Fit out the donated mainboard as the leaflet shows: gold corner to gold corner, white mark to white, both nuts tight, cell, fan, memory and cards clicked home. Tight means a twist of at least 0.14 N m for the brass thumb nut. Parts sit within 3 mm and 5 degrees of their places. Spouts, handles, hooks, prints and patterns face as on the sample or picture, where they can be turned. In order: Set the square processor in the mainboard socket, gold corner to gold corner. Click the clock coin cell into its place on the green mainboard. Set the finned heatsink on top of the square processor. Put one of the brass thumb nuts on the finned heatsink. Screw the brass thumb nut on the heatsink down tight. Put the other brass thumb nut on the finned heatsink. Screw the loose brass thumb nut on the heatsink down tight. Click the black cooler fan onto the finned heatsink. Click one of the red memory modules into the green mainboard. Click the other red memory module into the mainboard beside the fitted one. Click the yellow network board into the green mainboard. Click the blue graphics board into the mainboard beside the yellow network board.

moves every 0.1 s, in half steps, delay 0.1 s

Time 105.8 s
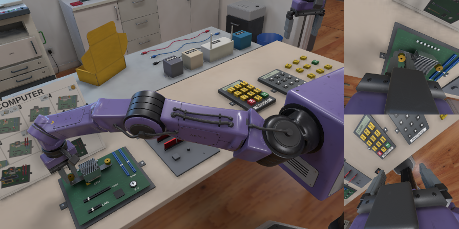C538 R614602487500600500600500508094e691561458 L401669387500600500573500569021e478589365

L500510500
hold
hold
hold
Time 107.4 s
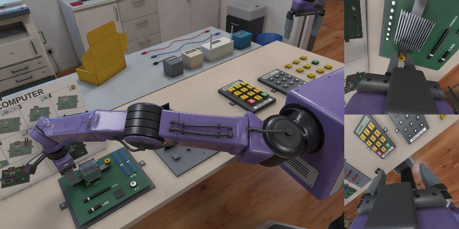C538 R614602487500600500600500508094e691561458 L401671387500600500557500418021e477592360

L500502500500620500500
L500502500500606500500
L500502500500572500500
hold
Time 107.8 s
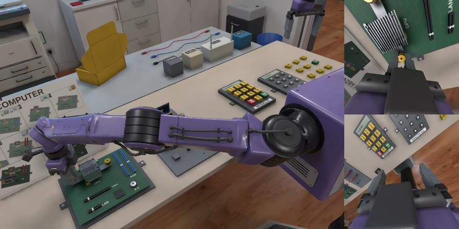C538 R614602487500600500600500508094e691561458 L401671387500600500492500400021e477594358

hold
hold
hold
L501502502500500500511
hold
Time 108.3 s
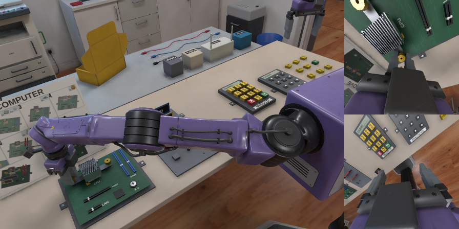C538 R614602487500600500600500508094e691561458 L401671387500600500483500401021e477594357

hold
L500500500
L502498499500482500500
L502498499500450500500
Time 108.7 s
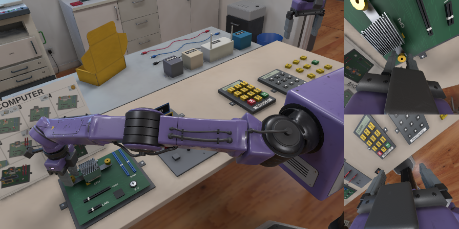C538 R614602487500600500600500508094e691561458 L401671387500600500483500401032e477594358

L500498500500416500500
L500500500500392500500
L500500500500378500500
L500498500500372500500
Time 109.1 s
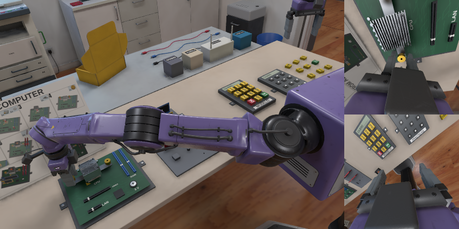C538 R614602487500600500600500508094e691561458 L401671387500600500523500403032e477593359

L500498500500370500500e500496508
L500498500500372500500
L500500500500372500500
L500500500500370500500
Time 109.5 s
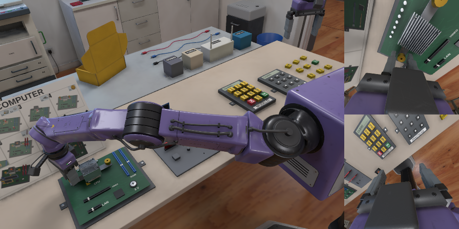C538 R614602487500600500600500508094e691560458 L401671387500600500584500446032e477592360

L500500500500370500500
L500498500500370500500
L502498499500372500500
L500498500500372500500
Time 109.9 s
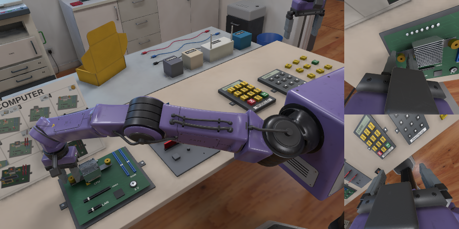C538 R614602487500600500600500508094e691560458 L401671387500600500598500519032e478591363

L500500500500370500500
L500500500500370500500
L500500500500370500500
L502500499500372500500
